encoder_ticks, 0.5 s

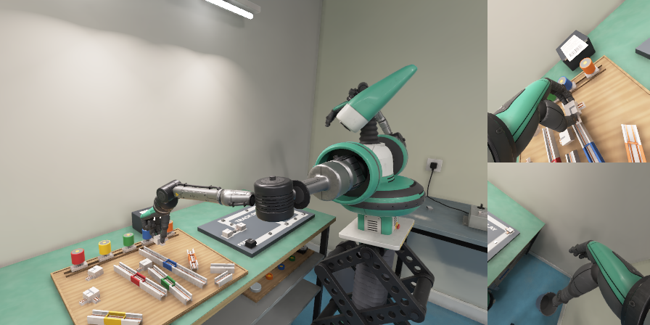R joints 131 88 -63 111 -81 112 -156, 328 -400 1267, 0 0 -100, 100 0 0, 96, tips 15 -12 123, 21 106 124, 4 106 125, -13 107 122, -28 104 102. L joints 66 83 -64 74 98 -47 -17, 528 573 901, 0 1 -100, -100 5 0, 24, tips 15 -27 124, 24 -66 125, 6 -66 125, -10 -43 56, -22 -42 51. Torso joints 239. Base. Camera -229 1015 1351, 64 -74 -21, -75 -66 3
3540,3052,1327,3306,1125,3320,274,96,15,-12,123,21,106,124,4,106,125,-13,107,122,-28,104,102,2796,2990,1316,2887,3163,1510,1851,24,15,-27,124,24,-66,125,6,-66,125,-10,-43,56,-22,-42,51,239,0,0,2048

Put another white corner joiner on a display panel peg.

3540,3053,1327,3307,1125,3319,274,96,15,-12,123,21,106,124,4,106,125,-13,107,122,-28,104,102,2750,3034,1340,3069,3328,1455,1566,9,18,-53,115,22,-53,121,5,-54,120,-10,-43,56,-21,-41,51,239,0,0,2048
